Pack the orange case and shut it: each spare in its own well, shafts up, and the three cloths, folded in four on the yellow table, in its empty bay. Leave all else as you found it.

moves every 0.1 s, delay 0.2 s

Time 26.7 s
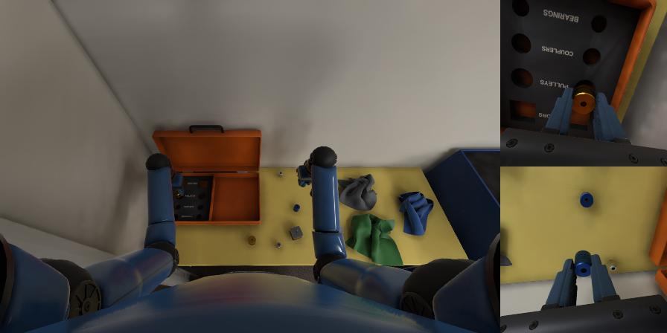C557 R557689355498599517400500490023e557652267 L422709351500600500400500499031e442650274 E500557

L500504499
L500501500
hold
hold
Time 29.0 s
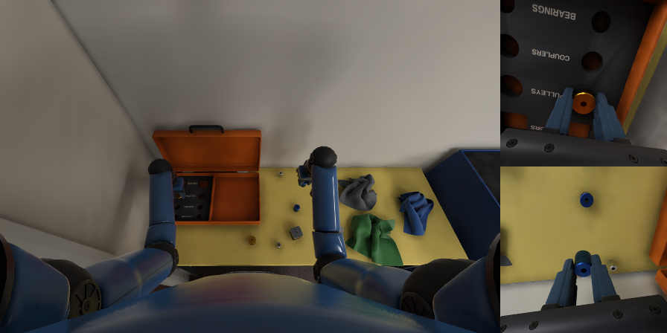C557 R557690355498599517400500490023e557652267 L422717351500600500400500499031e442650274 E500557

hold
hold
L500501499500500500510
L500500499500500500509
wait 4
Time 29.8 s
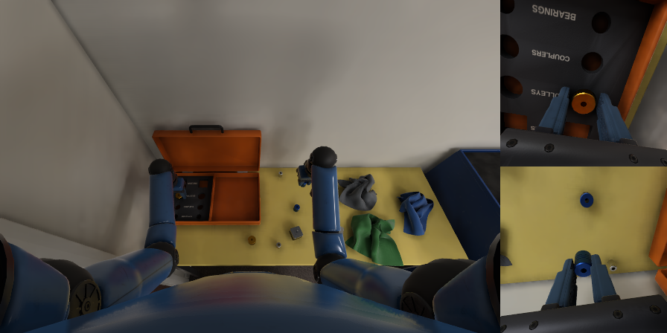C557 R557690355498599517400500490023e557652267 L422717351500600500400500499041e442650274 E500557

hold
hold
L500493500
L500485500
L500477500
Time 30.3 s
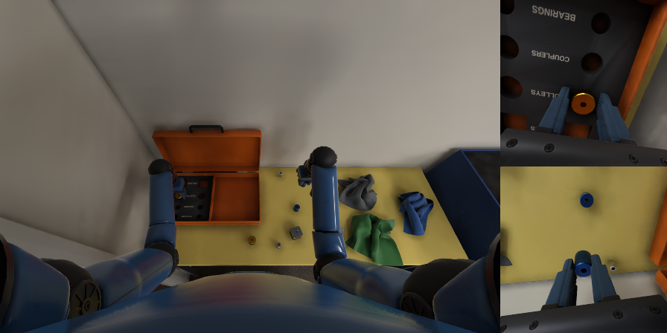C557 R557689355498599517400500490023e557652267 L422716351500600500400500499040e442650274 E500557

L501473498
L501473492
R499500499 L501476484500500500503
R493500498500499500500 L501483473
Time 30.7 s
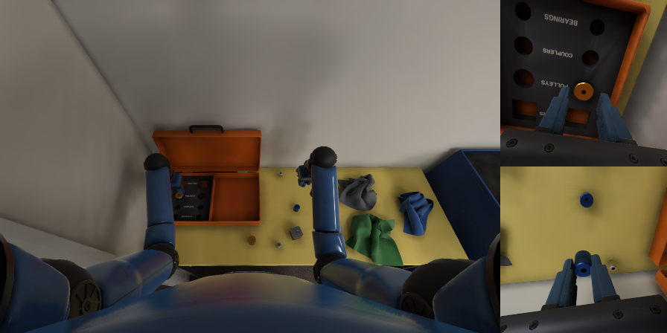C557 R557689355498599517400500490023e557652267 L422707350500600500400500499040e442650273 E500557

R485500497500498500500 L501491464499500500505
R477500495500497500500 L502495460
R471500494500496500500 L502496459500500500503
R465500493500496500500 L501497458
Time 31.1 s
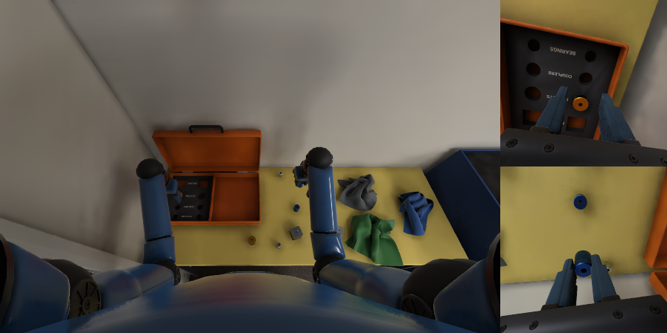C557 R553690354498599517401500488023e556652267 L423699337500600500400500499045e444652263 E500557

R460501492500495500500 L502497459
R458501492500494500500 L505497460
R459501493500495501500 L508497462501500500505
R459501493500495501500 L512498464503500500500
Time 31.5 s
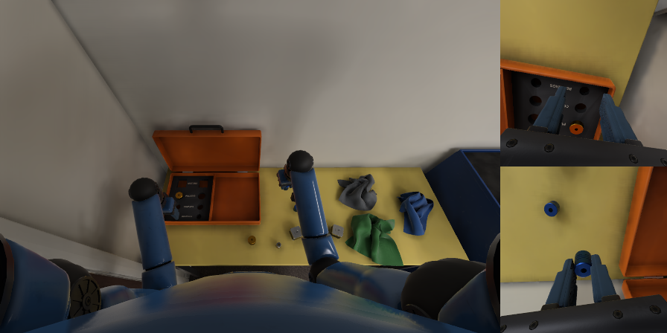C557 R537690351497599517402501481023e554652265 L424698319500600501400500499048e449654246 E500557

R459501492500494501500 L516499466504500500500
R459501492500494500500 L516500471504500500500
R459501492500495500500 L514500476504500500500
R458501493500495501500 L510500484503500499500
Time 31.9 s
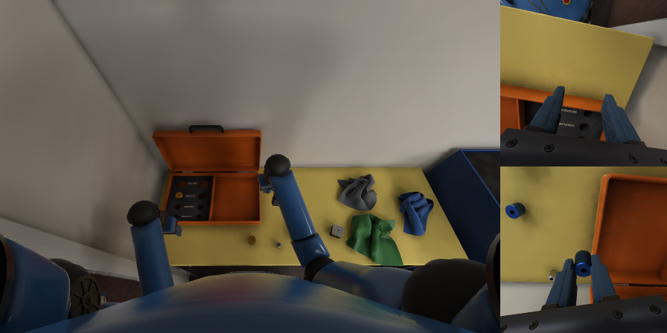C557 R518691347496599517404500473023e550652265 L430697303500600505400500499053e456651228 E500557

R458501493499495501500 L506500490
R459501493499495500500 L502500496501500500500
R459501493500494500500
R459501492500494501500 L500500500
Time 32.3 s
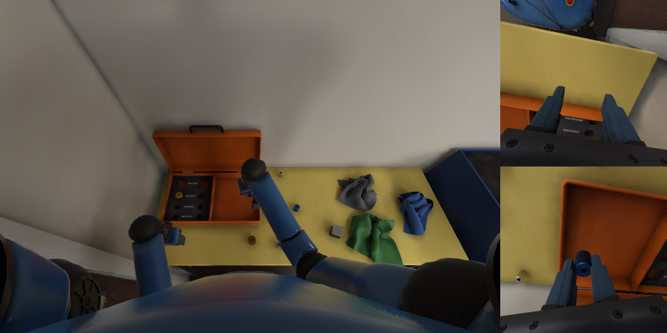C557 R500691344495599516406500466023e545651268 L434697297500600509400501499053e459647217 E500557

R459500492500495501500
R459501494500495500500
R459502496500496500500
R458503498500497501500
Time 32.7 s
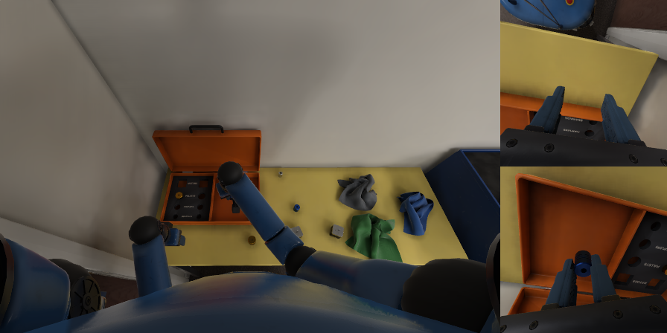C557 R481692341493599515409500458023e537649271 L434697297500600510400500499053e460647216 E500557

R458504500500497501500
R459504501
R461504502500498500500
R465503502
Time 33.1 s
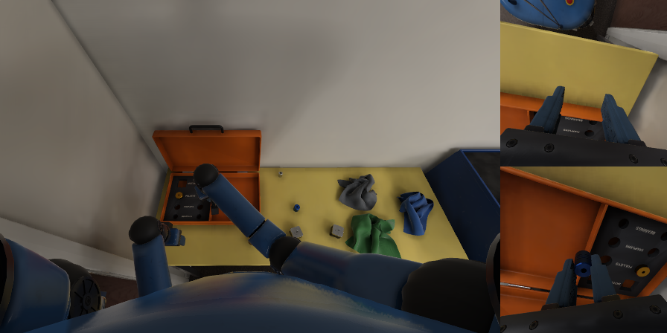C557 R463694340493599515411500454023e527644276 L434697297500600510400500499053e460647216 E500557

R471502501500498501500
R479502500
R486501500
R493500501
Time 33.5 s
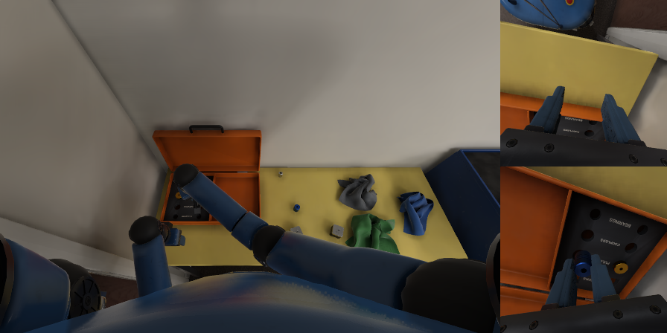C557 R448696341492599515413500452023e516637281 L434697297500600510400500499053e460647216 E500557

R498500500
hold
hold
hold
hold
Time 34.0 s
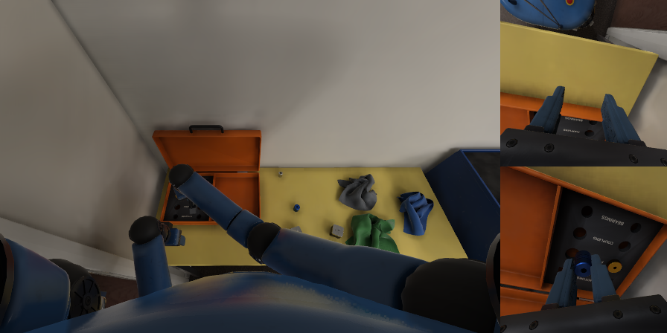C557 R445696341492599515413500451023e513635283 L434697297500600510400500499053e460647216 E500557

R499500500
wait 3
R501506499
R502514498
R503519497
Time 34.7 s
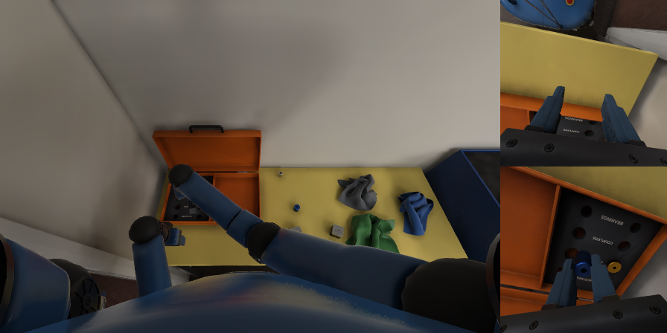C557 R445696341492599515413500452023e513635283 L434697297500600510400500499053e460647216 E500557

R503521497
R502519497
R502513498
R501506499
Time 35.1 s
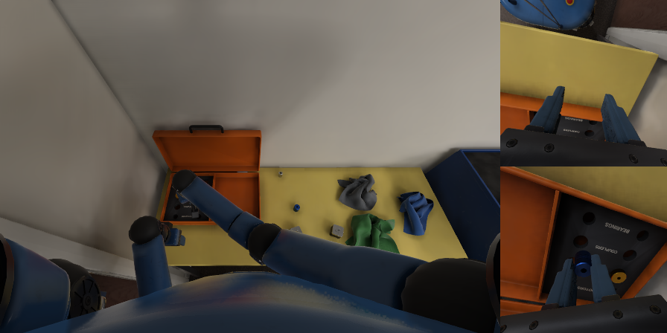C557 R446704340492599515413500452023e513635282 L434697297500600510400500499053e460647216 E500557

hold
R500500499
hold
hold
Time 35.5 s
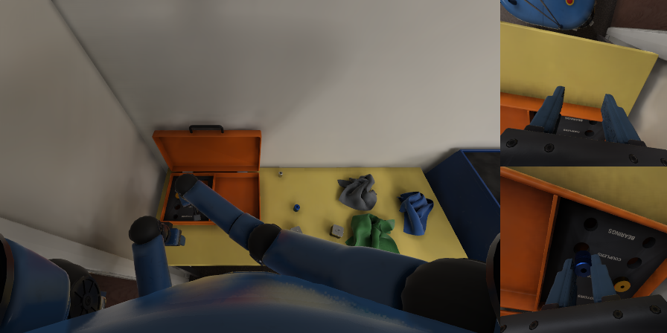C557 R446708339492599515413500452023e513635282 L434697297500600510400500499053e460647216 E500557

hold
R500503500
R501507500
R501508499
R501506499
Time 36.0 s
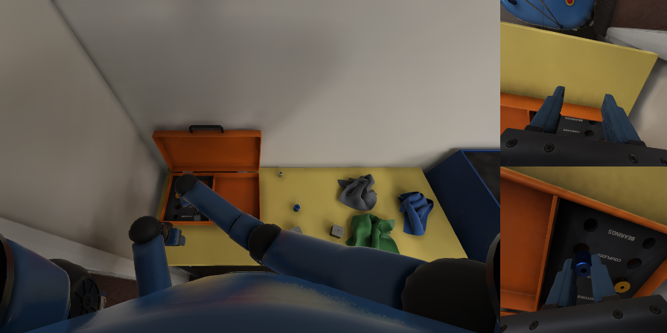C557 R446708339492599515413500452023e513635282 L434697297500600510400500499053e460647216 E500557

R500503499
R500501500
hold
hold
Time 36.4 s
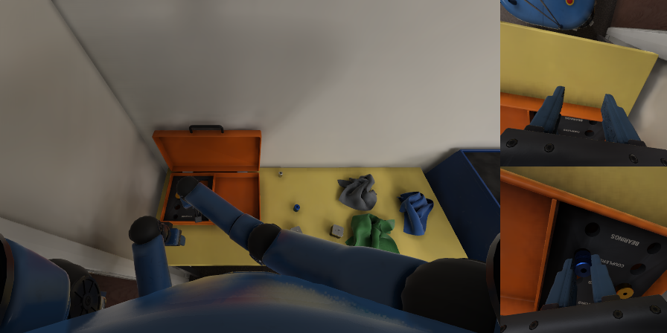C557 R447711339492599515413500452023e513635282 L434697297500600510400500499053e460647216 E500557

R500501500
R500503500
R500503500
R500503500
hold
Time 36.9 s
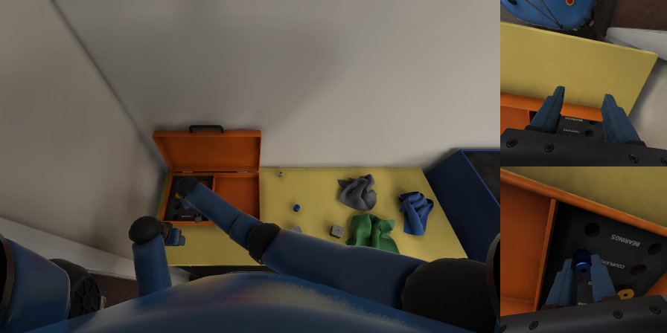C557 R447712339492599515413500452023e513635282 L434697297500600510400500499053e460647216 E500557

hold
hold
R501502499
R501504499
R500504500
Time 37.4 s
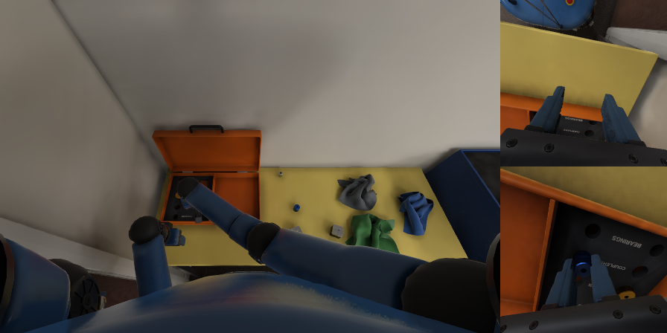C557 R447713339492599515413500452023e513635283 L434697297500600510400500499053e460647216 E500557

R499503500
R500503500
R500504500
hold
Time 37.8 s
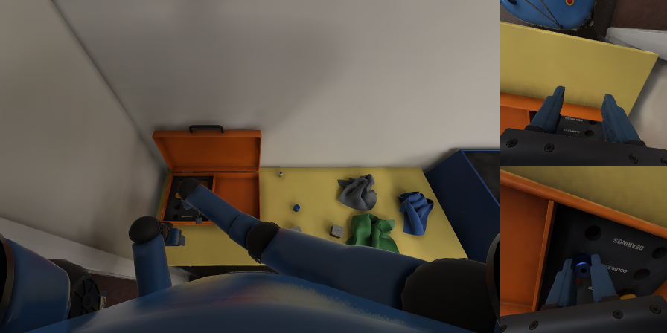C557 R447715339492599515413500452023e512634283 L434697297500600510400500499053e460647216 E500557

R500500500
hold
L500500500
hold
R500501500
R500502500
hold
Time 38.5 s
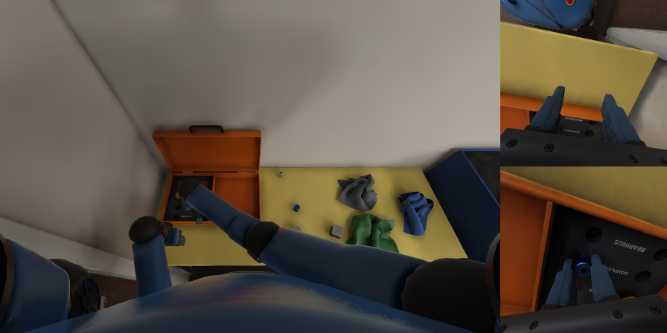C557 R447716339492599515413500452023e512634283 L434697297500600510400500499053e460647216 E500557

hold
R500501500500500500510
hold
R501500500
